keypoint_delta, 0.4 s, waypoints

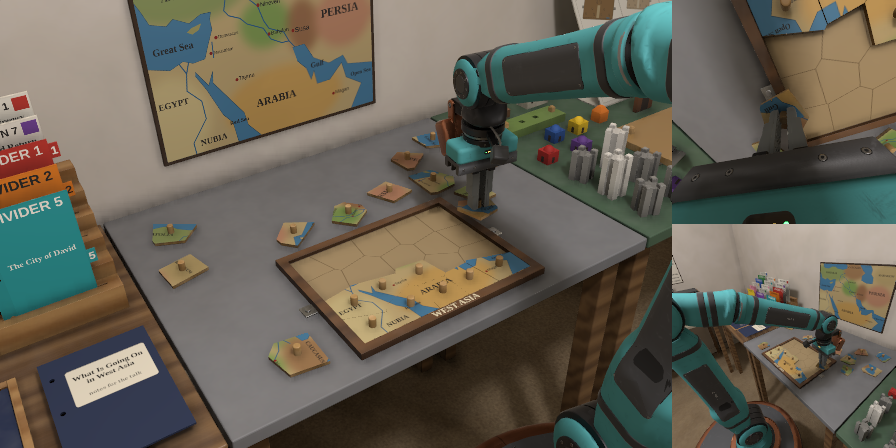R 212 639 1024, 1 100 1, -93 1 -36, 10. Camera 702, -3 55 83, 100 6 0

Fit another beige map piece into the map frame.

R434513409490500492508500502
